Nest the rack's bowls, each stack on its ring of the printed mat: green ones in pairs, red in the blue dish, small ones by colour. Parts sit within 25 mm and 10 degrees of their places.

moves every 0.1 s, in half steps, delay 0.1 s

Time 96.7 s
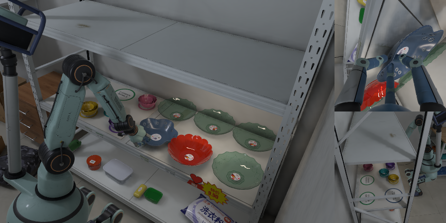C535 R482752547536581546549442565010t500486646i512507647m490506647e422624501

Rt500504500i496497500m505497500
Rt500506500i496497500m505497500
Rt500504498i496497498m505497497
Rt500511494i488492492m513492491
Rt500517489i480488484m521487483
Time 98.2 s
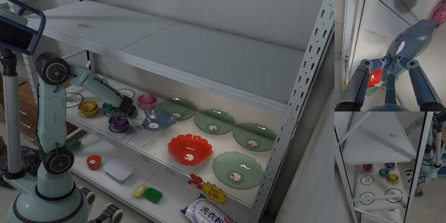C535 R480724549533581548547442566000t500492646i507505645m496504646e401617487

R454486553501472499500
R441498565503466500500m521484482
R435498568503464500500
R434498570504462499500
R434500570506462500500
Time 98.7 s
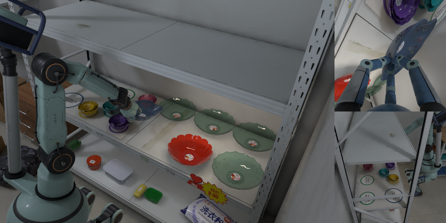C535 R464722566518580557524440577000t500492646i507505645m496504646e402617486

R429502571506460500500
R428500572506460500500
R425500575506462500500
R426500576504462501500
R425500575506462503500
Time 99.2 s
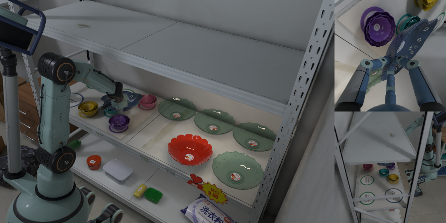C535 R444722586497578562496438578000t500492646i507505645m496504646e407618492

R424500579507460502500
R425500581507460502500
R426500579506462503500
R428500581506462503500m520483482
R428500581506462503500
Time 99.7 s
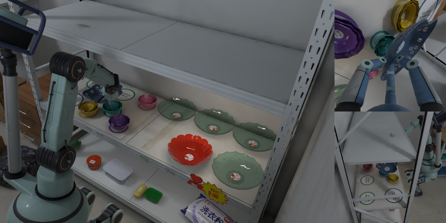C535 R423722608474576560470435570000t500492646i507505645m496504646e413623505

R425500581506462503500
R425500581504462504500
R425500575504462504500
R422500575504462504500
R418500571504462504500
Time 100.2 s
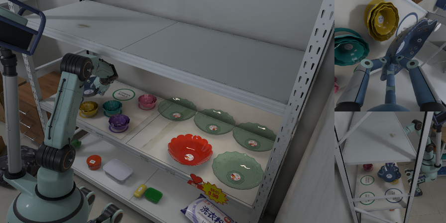C535 R401722629452574548449432553000t500491646i507505645m496504646e414634524

R415500568506464506500
R411500566506464506500
R414500563504464504500
R428500550504470504500
R448500533504478504500
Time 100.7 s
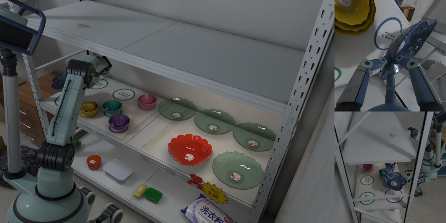C535 R379723645437571531437430533000t500491646i507505645m496504646e410650543

R473498518503488503500
R491500506m520482482
hold
R500500500
R500500503
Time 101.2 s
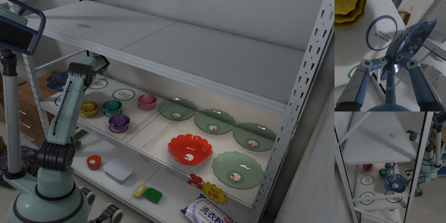C535 R375722647435570528436429529000t500491646i507505645m496504646e409654546

R494504517500498503500
R491510531500494503500
R490530532
R491548525500498503500
R496560513
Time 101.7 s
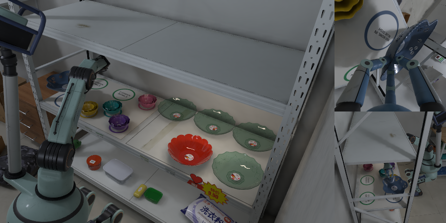C535 R373729653433569526436428527000t500491646i507505645m496504646e408664553

R501566504500500500500
R500562500
R500556500
R500544500
R500530500t501518490m520481482
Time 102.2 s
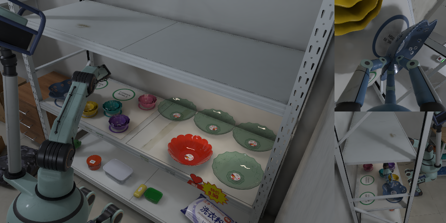C535 R373744654433569526436428527000t500491646i507505645m496504646e408671556

R499524499
R499524499499500499500t501514493i484490489m516487487
R500522500t500505498i494496497m506495496
R500520500t500499500i501501500m499501500
Rt500497500i503502500m497502500
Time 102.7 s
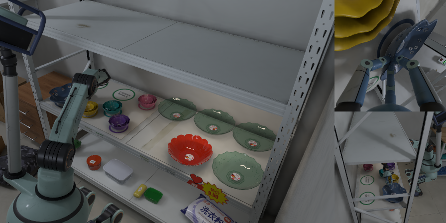C535 R372751653433570525435429527001t500490647i507505646m495504647e408674557

R500504500t500495499i504502499m496502499
Rt500492499i506503500m490505499
Rt500492500i506502501
Rt500496501m493503501
R501498499t500498501i504502501m495502501
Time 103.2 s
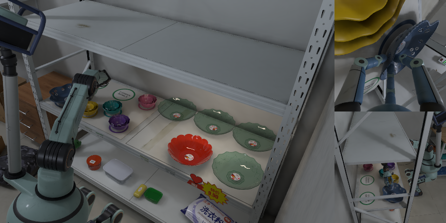C535 R372751653433570525436429527019t500481646i514508646m485509646e408674557

R511488495
R520472492501500499500
R523454492
R520444489t500496500i504502500m496502500
R522450474500502500500
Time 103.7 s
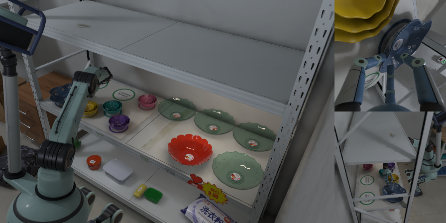C535 R377742651434570526435429527024t500480647i517510647m482511647e410667554

R529464455500506500500
R544480436501512501500
R557494423501516501500
R568500418500520500500
R575500419499520499500
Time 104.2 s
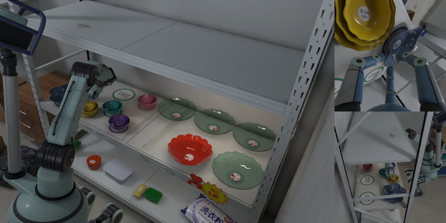C535 R390737634437569536440428534031t500476647i520512647m479512647e416648539

R579500421499520499500
R578500422500522500500
R578500422500522500500
R576500424497522500500
R578500422497522500500
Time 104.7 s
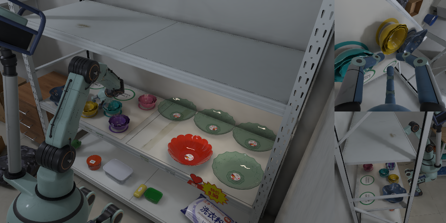C535 R412737613446569548449428546031t500476647i520512647m479512647e421635523

R576500424499520499500
R578500422499522499500
R576500424500522500500
R575500425500520500500
R576500424497522500500
